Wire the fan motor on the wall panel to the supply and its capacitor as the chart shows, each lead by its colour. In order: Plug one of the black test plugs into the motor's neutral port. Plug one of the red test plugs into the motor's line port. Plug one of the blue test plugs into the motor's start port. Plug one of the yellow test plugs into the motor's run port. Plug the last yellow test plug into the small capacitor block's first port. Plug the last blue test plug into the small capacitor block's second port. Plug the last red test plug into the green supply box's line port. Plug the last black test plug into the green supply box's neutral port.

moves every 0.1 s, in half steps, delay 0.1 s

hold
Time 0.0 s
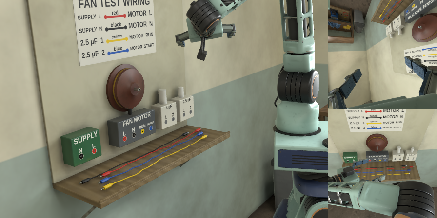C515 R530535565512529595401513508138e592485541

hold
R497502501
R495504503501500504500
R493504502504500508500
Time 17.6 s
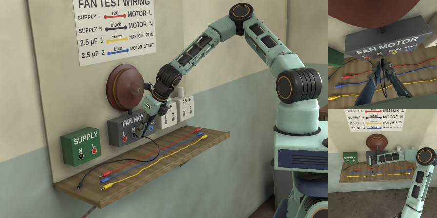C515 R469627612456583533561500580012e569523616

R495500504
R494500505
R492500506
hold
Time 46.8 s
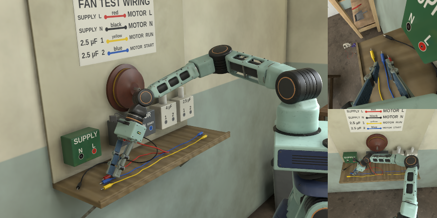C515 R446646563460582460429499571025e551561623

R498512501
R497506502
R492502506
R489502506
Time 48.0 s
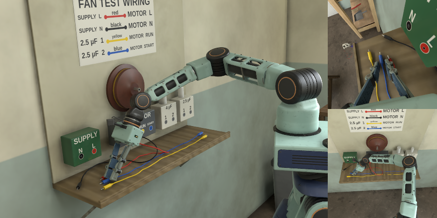C515 R443649562460582460429499571021e548563621

R490504490
R494504492
hold
R499504498
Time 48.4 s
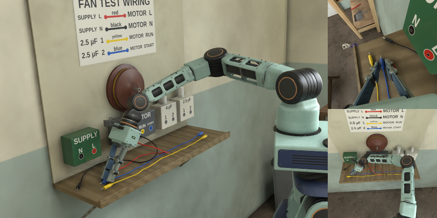C515 R441649560460582460429499571021e546563619

R499504498499500498490
R499504498499500498490
R500504500500500500490
R502504499500500500487
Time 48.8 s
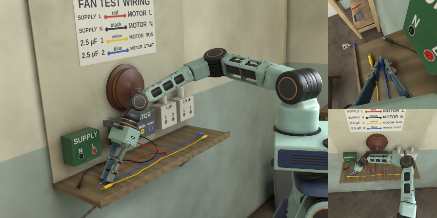C515 R441649560460582460429500571012e545563619

hold
hold
hold
hold
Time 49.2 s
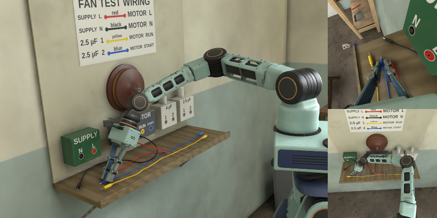C515 R441649560460582460429500571011e546563619

R505492504500504500500e505494504
R509480508500510500500e515476507
R516462518500520500500e525446507
R523450525500526500500e532424503
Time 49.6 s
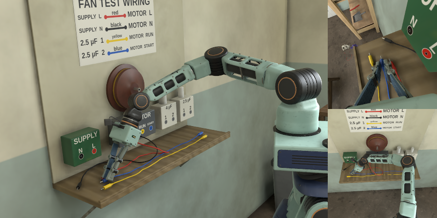C515 R442647561458582462432499573011e547561620

R530446537500530500500e540412500
R538452544500534497500e545408494
R541454549499536498500
R541454549500534500500
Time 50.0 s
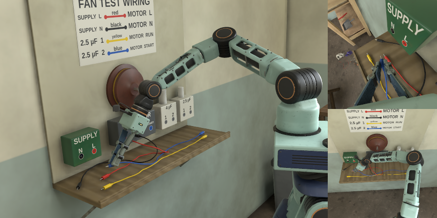C515 R448636568450582472451500587011e556541620

R541452549500534500500
R540456548500536497500
R540458550500536497500
R541462552500534500500e540428450
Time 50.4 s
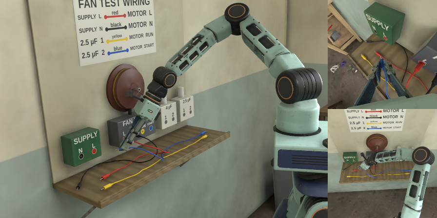C515 R458626579445582486476500597011e566520612

R544476557500534500500e535438450
R544488560499536498500e523444443
R545496561502536499500e515450439
R545500561502534499500e508460444
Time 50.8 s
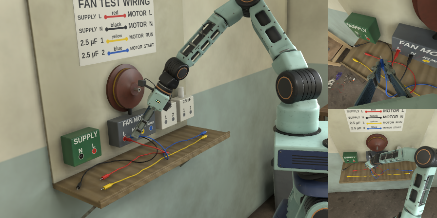C515 R468620592443582501503501600011e574505600

R546500563500536500500e510468453
R546500563500536500500
R546502566502536499500
R543508565500536500500
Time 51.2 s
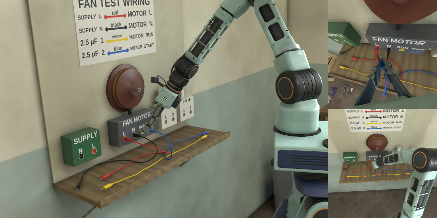C515 R478619605445582516529501596011e576498590

R539514566500536500500
R534520567500536500500
R527524564500534500500
R518524561500528500500
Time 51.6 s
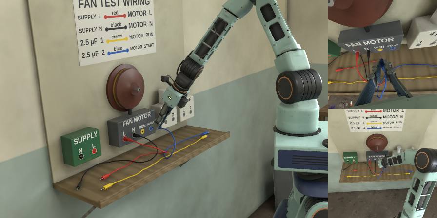C515 R487622620452582530553501585011e578499592

R502522546502518499500
R487518527
R487510509500500500500
hold
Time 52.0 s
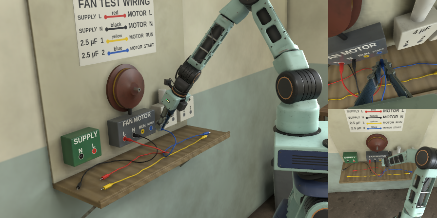C515 R488627630457582536565500576011e575503598

hold
hold
hold
hold
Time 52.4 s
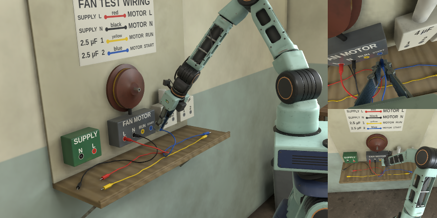C515 R487627630456582536564501576011e575504599

hold
hold
R497500502
R494502505
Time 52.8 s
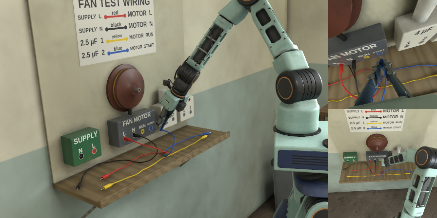C515 R487627630456582536564501577011e575504599

R492502506
R492500506
R492500506
R492500506
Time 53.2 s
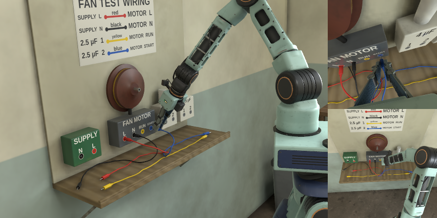C515 R486628631456582536564501577011e574505599

R490500507
R490500510
R490500510
R489500508
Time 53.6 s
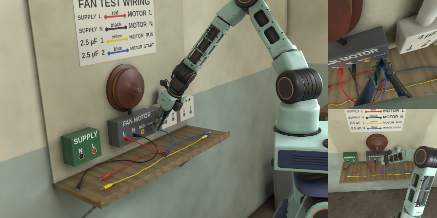C515 R484628633456583536564501577011e573506600

R487500509
R485500513
R483500515
R483500515
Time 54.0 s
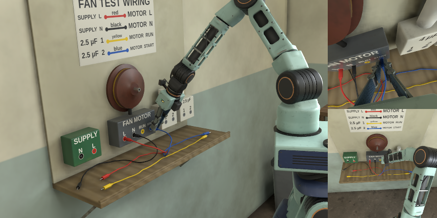C515 R483628634457583536564501577011e572506600

R482500516
R498502501500500500500
R498500501501500502500
hold
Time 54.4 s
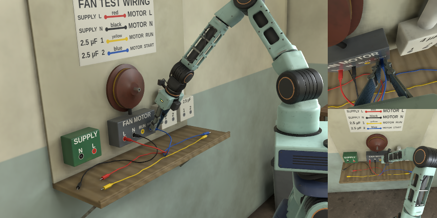C515 R482628634457583535564501576011e572506600

R497500502
hold
hold
R500498500501500502500
R502498499
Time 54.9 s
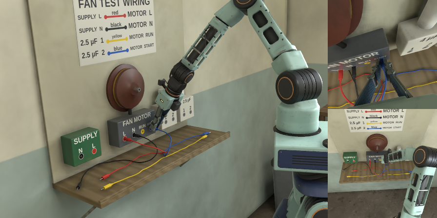C515 R482628634457583536565501576011e572506600

hold
hold
hold
R503498498500500500514
R503498498500500500511
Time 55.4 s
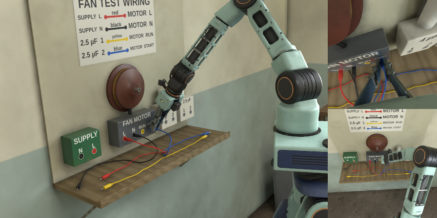C515 R483628634457583536565501576011e572506600

hold
hold
R505494496
R516480488
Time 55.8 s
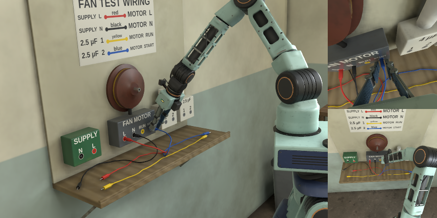C515 R483628633457583536565501576022e573506600

R515470469500492500500
R501470444502480499500
R485478432502470499500
R471488427500466500500
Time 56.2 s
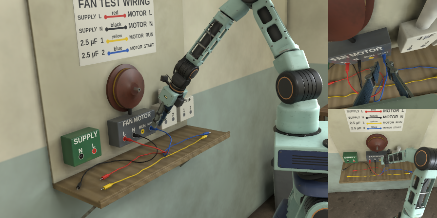C515 R485622627454583533559500581022e576501594

R465496429499464498500
R462496428499462498500
R463496430498462501500
R466496430498462501500e500516527
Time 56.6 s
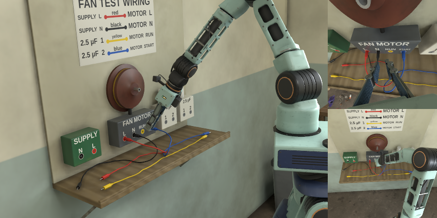C515 R478620611448583520535500594022e575499591

R465496429500462500500e502526543
R465496429500462500500
R465500429499462498500
R466508431497462500500
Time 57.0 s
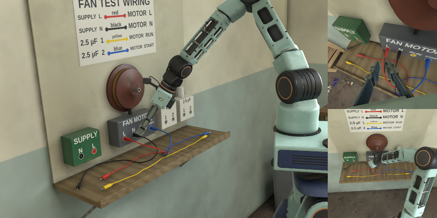C515 R470619595444583504507500600022e575504599

R467516435498464501500
R466524433498462501500
R465528432500462500500e462574550
R466528433500462500500e459576542
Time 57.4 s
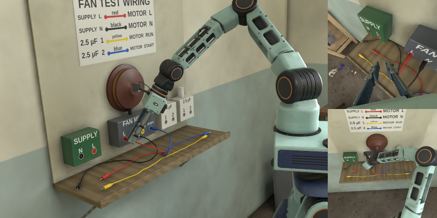C515 R462622580446583488479500598022e570516610

R467526435498464501500e458576534
R467526432498464501500e455580526
R467528435500462500500
R467528435500462500500
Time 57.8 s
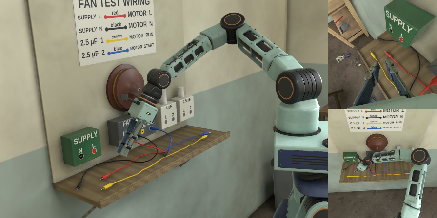C515 R454628565451583473452501588022e560534618

R469534441498464501500
R476544453498464501500
R483548470500468503500
R488542484500478503500
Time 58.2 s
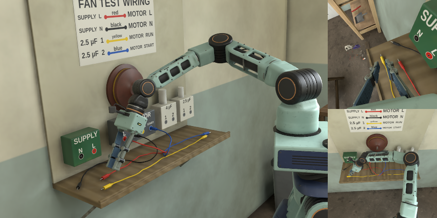C515 R448636553461583460429501571022e549552619

R495526494500488500500
R499510498500494500500
hold
hold
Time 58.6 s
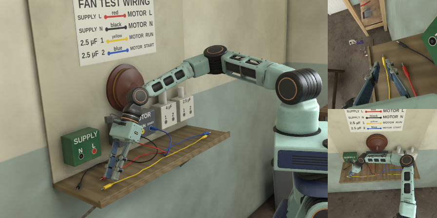C515 R446643551466583456421501562022e545560618

R496504501
R490512500501502502500e493512498
R488520497
R488526494
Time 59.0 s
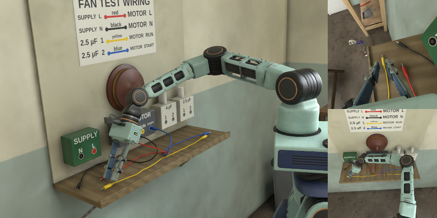C515 R445644551465583456422500562022e545561618

R492524493501500502500
R495516494
R498508497
hold
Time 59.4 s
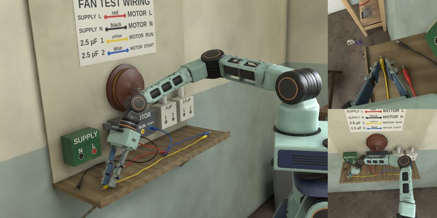C515 R443648549464583457422499562022e542564617

R500502500500500500477
hold
hold
hold
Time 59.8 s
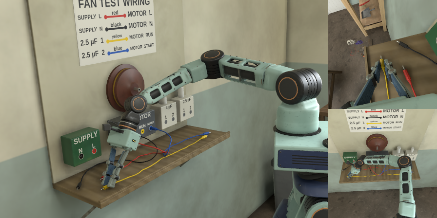C515 R443649549464583457422499562012e542564617

hold
hold
hold
hold
R501490504500506500500
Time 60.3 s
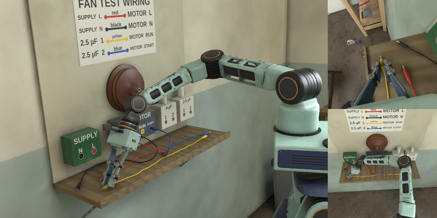C515 R443649549464583457422499562011e542564617

R507478510500512500500
R516464518500520500500
R522454526500530500500
R532452536500534500500e541412502
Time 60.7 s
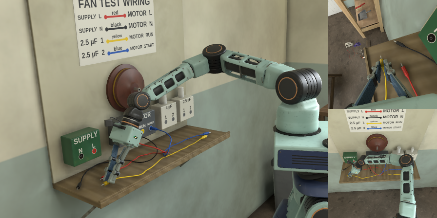C515 R445644551460583460428499569011e545557618

R538456544499536498500
R540462548499536498500
R541462549500536497500
R541462549500536497500
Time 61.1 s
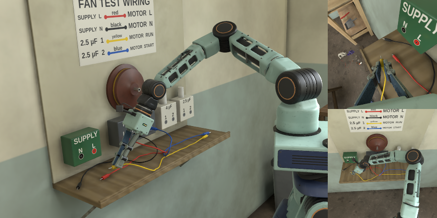C515 R453634561451582472449499586011e555536616

R541462549500538500500e542404449
R541464549500538500500
R541464549502538499500
R541466552500538497500
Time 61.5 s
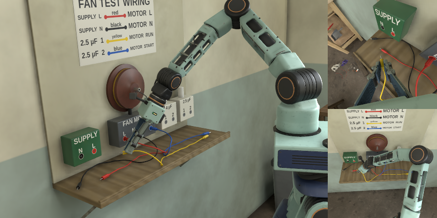C515 R462626571445582486475500597011e565514605

R539472553499538498500e535444442
R534482560500538500500e526458451
R529492563500536500500e517472465
R527498567500536500500e513484481
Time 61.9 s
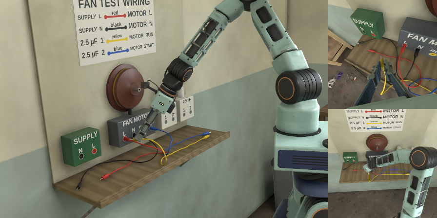C515 R471620583443582502504500600011e572501592

R527500570500538500500e511492492
R528500571502538499500e509496498
R527502570502538499500
R524506567500538500500
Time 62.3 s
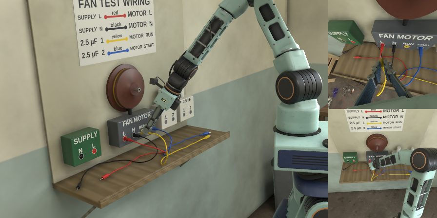C515 R477619599447583518532500595011e575498590

R521512566500538500500
R515524564500536500500
R506532555500530500500
R492530540502518499500
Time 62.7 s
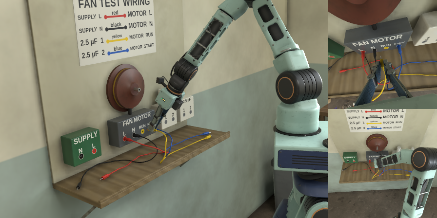C515 R482623613454583531557501582011e574500593

R485522526
R488512511500502500500
hold
hold
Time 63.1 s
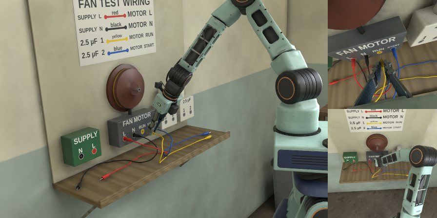C515 R479628620457583535564500577011e569505597

hold
hold
hold
R498500501
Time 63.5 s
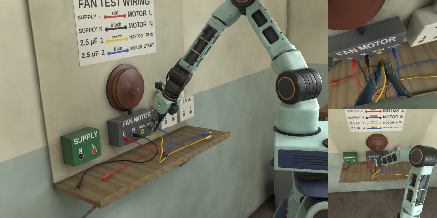C515 R480628620457583536564500577011e569505597

R495500504
R494502505
R494502505
R494500505500498500500
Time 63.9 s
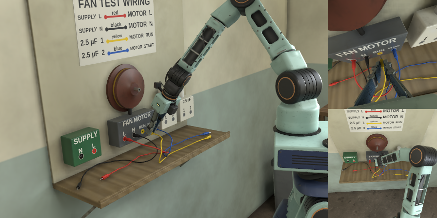C515 R479628620457583536564500577011e569506598

R494500505
R493500508
R490500507
R490500507
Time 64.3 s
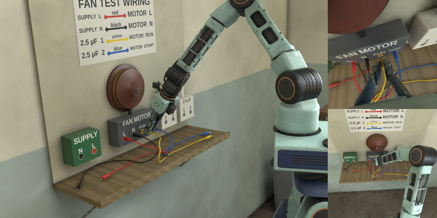C515 R477628622457583535563500577011e568507598

R492500506
R490500507
R490500510
R488500511
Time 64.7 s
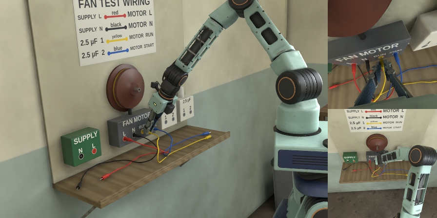C515 R475628623457583535563500578011e567507599

R488500511
R485500513
R483500515
R483500515
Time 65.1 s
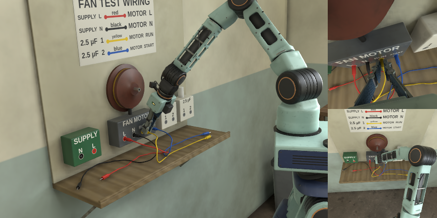C515 R474628624457584535563500578011e567508600

R482500516
R498502501500500500500
R498502501501500502500
hold
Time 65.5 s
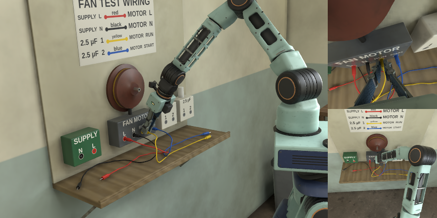C515 R474628624458584534563500577011e567508600

hold
hold
hold
R500500500502500503500
R502500499
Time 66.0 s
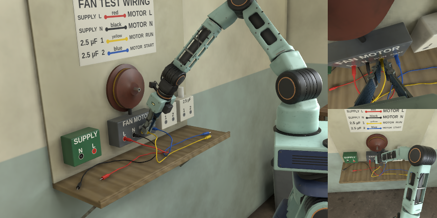C515 R474628624457584535563500577011e567508600

hold
R502498499
hold
hold
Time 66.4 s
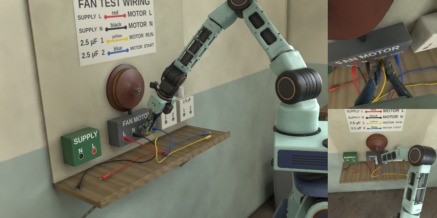C515 R474628624456583535563501577011e567508599

R502498499500500500515
R502498499500500500511
hold
R502500499
R506494495
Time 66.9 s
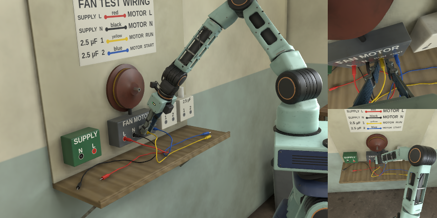C515 R475628624456583535563501577022e567508599

R516480488
R529470489500508500500
R546470501500520500500
R553476515500530500500
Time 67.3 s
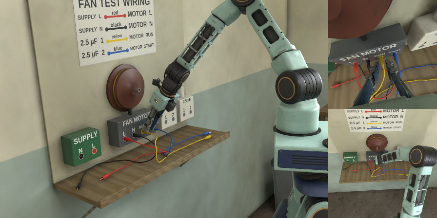C515 R478624622457583536565501576022e570504596

R552486524499534498500
R550494528499536498500
R548496532499536498500
R550496530499536498500
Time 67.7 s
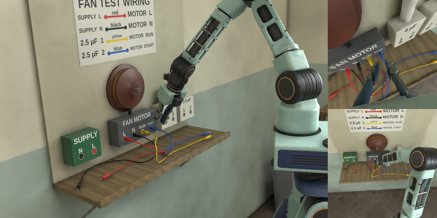C515 R489620626467583545581501558022e574499590

R549494529500536500500e506498498
R549496529500536500500
R547500530499536498500
R547506530499536498500
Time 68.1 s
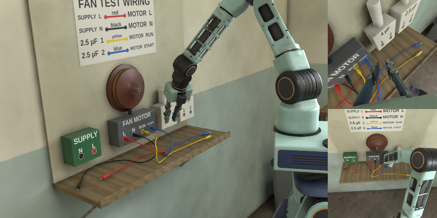C515 R500619633480583552594501534022e575498589

R546514528500536500500
R546520528500538500500
R544522530502538499500
R544524530499536498500
